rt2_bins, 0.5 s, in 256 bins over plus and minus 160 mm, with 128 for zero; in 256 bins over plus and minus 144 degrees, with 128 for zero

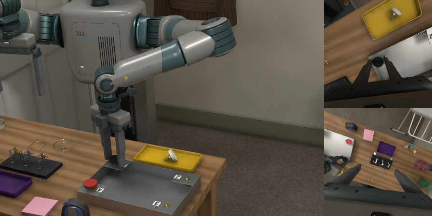R 602 -52 292, 0 0 -100, 0 -100 0, 128. L 557 203 59, 0 0 -100, 47 88 0, 49. Camera 1881 756 904, -86 -26 -43, -26 96 -5

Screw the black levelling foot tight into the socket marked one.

0 128 128 128 128 128 128 0 127 128 128 128 128 181 157
